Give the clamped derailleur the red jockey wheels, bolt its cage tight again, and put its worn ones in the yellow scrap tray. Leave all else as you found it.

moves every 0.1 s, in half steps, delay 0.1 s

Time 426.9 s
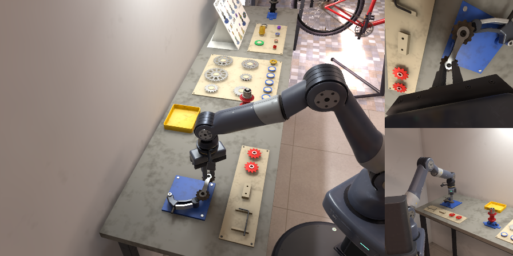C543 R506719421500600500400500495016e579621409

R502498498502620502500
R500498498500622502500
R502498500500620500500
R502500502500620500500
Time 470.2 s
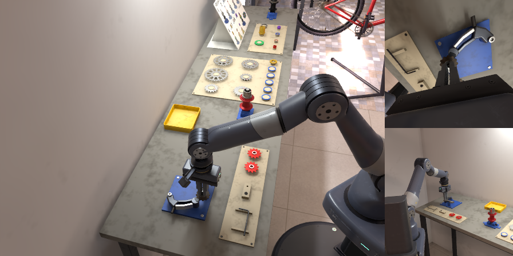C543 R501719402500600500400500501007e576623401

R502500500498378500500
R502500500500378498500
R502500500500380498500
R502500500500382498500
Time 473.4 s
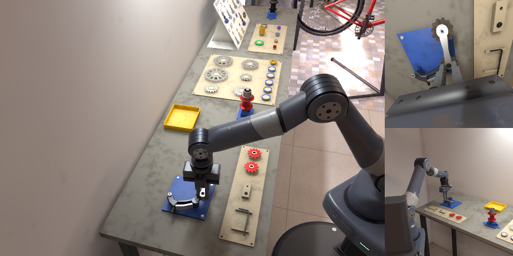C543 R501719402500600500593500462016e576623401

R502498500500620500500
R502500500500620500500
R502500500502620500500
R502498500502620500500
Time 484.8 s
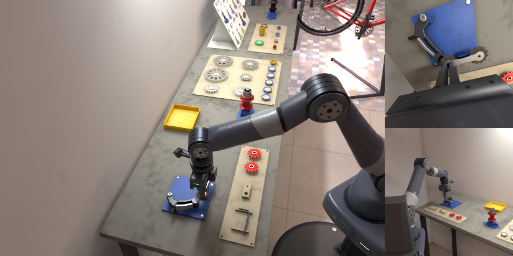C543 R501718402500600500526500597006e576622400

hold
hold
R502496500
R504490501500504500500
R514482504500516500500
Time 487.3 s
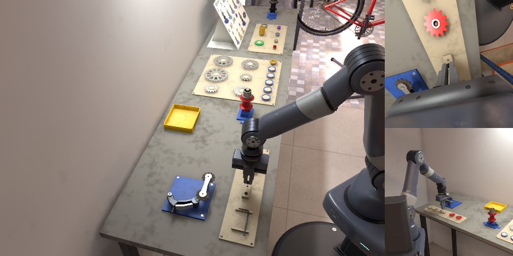C543 R540723416500600500596500471006e600606406

R501508504
R501510506
R501510504
R502510502
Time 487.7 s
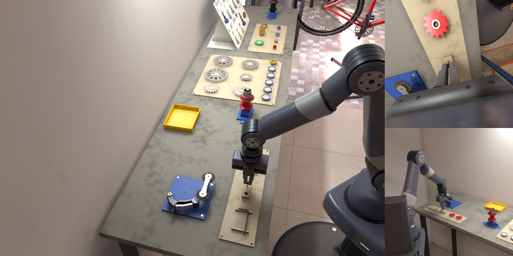C543 R540725417500600500596500471006e599607406

R500510500
R500510500
R500508500
R502508500
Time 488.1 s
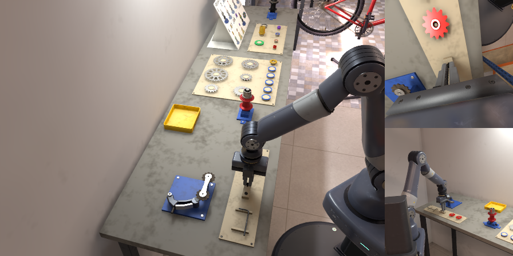C543 R540727417500600500596500471006e597608407

R502510500
R500510500
R500510500
R502508500
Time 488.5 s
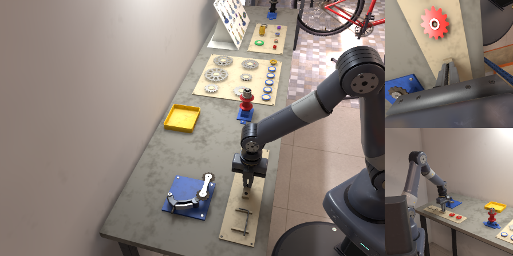C543 R540729417500600500596500471006e596609407

R502506500
R502500500
hold
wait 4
R500500500500500500510
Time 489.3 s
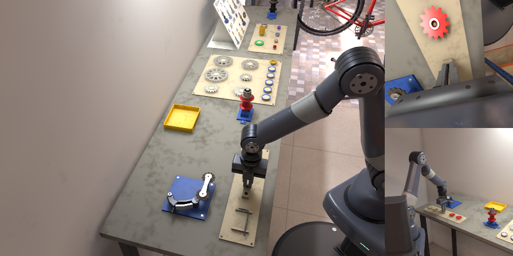C543 R540729417500600500596500471006e596609407

hold
hold
R502498500
R502486500
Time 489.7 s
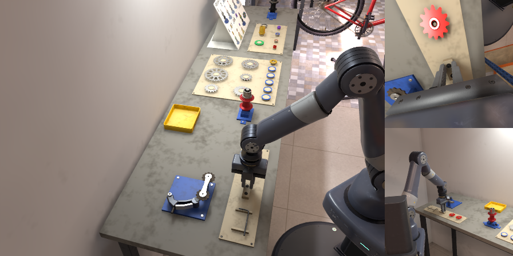C543 R540729417500600500596500471016e596609407

R502466500
R490448499
R472436496
R448444493
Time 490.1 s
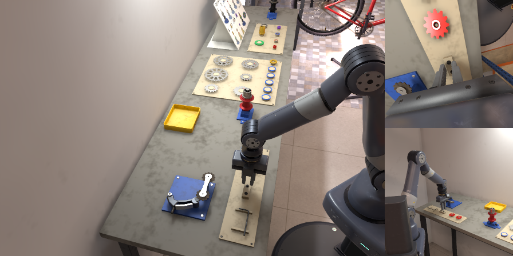C543 R537720416500600500596500471016e600606406

R425462490
R413482488500500500518
R409496488
R413502488
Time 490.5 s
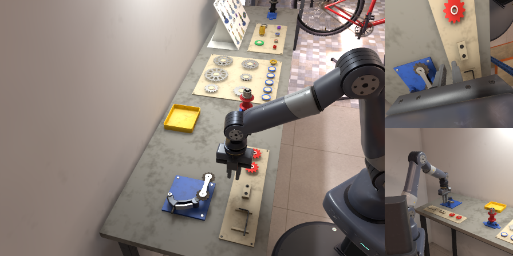C543 R519714414500600500596500472028e590612405

R423504489
R437504491
R453504492
R470502496
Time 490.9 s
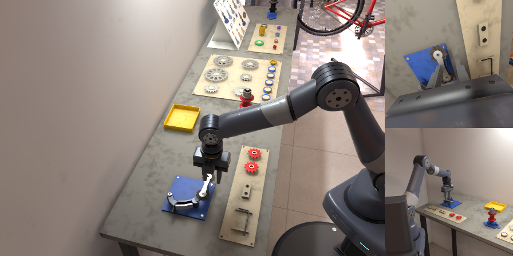C543 R505715412500600500596500472034e580619405

hold
R500498500500498500500
R502498500
hold
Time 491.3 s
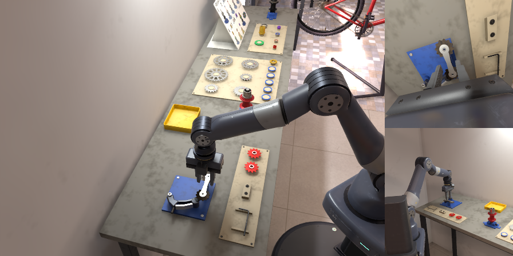C543 R503715411500600500596500472034e579620405

hold
hold
R502510500500500502487
R502522500
R500522500
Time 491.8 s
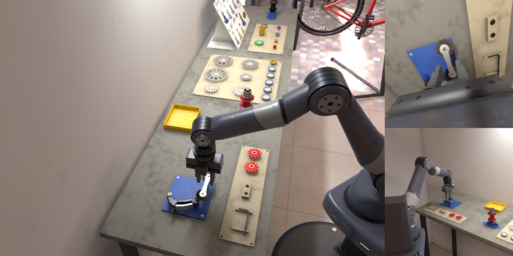C543 R503717412500600500596500472030e578621405

R502516500
R502508498
R502504500
hold
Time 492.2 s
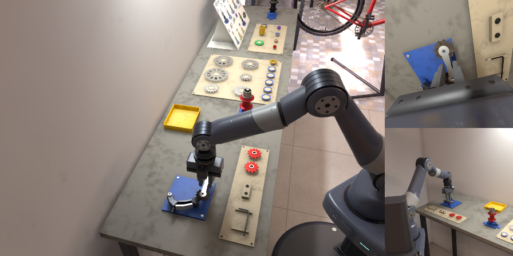C543 R503720411500600500596500472021e577622405

R502498500500500500479
hold
hold
hold
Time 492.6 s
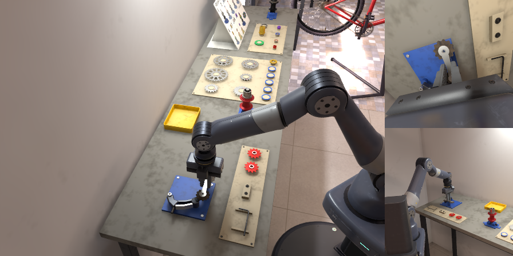C543 R503720411500600500596500472013e577622405

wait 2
R502496500
R500490502
R489476505
R473470508
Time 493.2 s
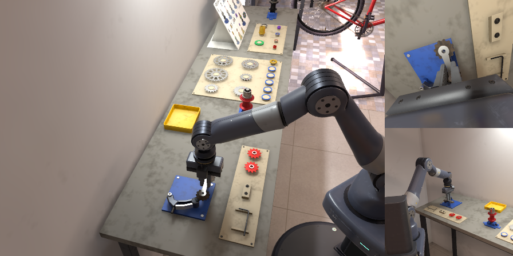C543 R501717412500600500596500473013e577622405

R443486516
R420510523
R435542521
R462564513
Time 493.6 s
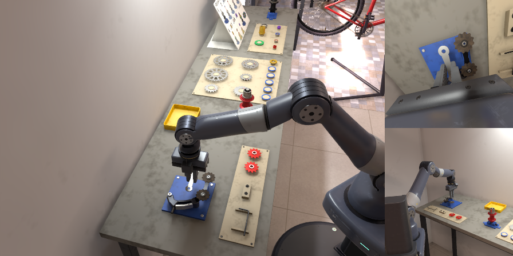C543 R488720416500600500596500473013e567633407

R485562504
R498548500
R502528498
R502508500
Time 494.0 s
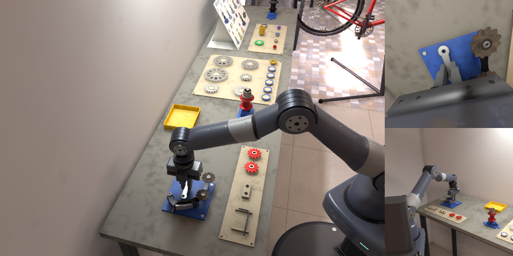C543 R486731416500600500596500472013e563639408

hold
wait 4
R502502500
R502506500
R504508499
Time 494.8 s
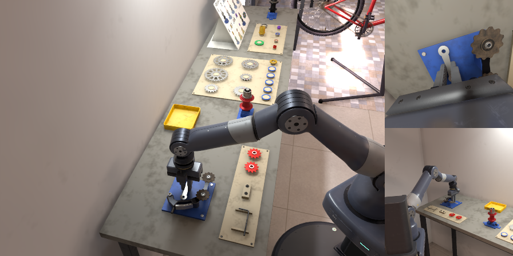C543 R486731416500600500596500473013e563639408

R502508498
R502508500
R502508500
R502498500
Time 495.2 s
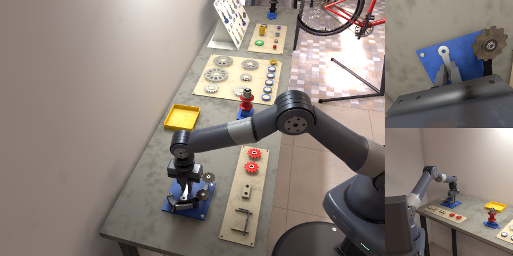C543 R486733416499600500596501473013e563639408

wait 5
R502498500500500500510
hold
hold
hold
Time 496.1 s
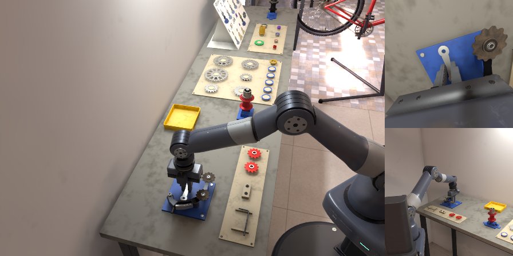C543 R486732416500600500596500473013e563639408

hold
hold
R502488500
R502464500
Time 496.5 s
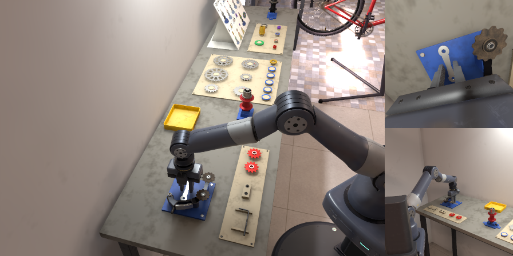C543 R486732416500600500596500473023e563639408

R502438500500506500540
R506416501498518502540
R510420501495538503537
R514454504493570507500
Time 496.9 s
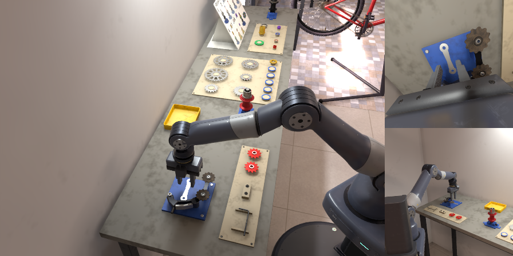C543 R487718416499600499593501464045e568632408

R518486504489594507500
R522498505485604506500
R522498505483606506500
R522498503481604504500
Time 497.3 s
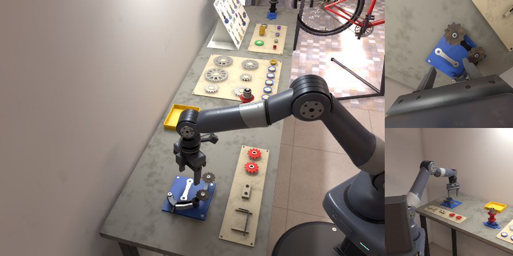C543 R491715417490599492539497408068e574626410

R520498503480602501500
R520498503478602499500
R522498505474604498500
R522496505472602496500
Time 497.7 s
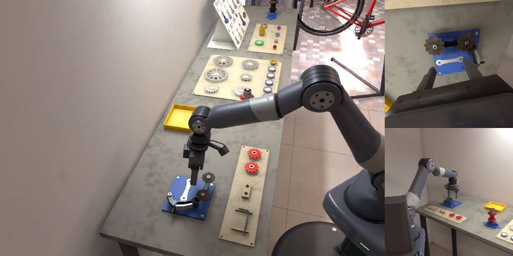C543 R494715418483598487474483405068e579621411

R520496503471602494500
R520498503469602494500
R520498505465602491500
R522498505463600489500
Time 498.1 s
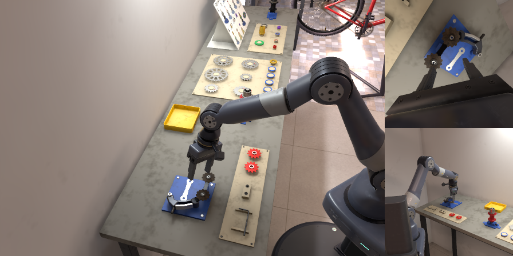C543 R499715419475595480416468455068e585617413

R522496505461598489500
R520496503459596486500
R520498503460594484500
R518498502460586484500
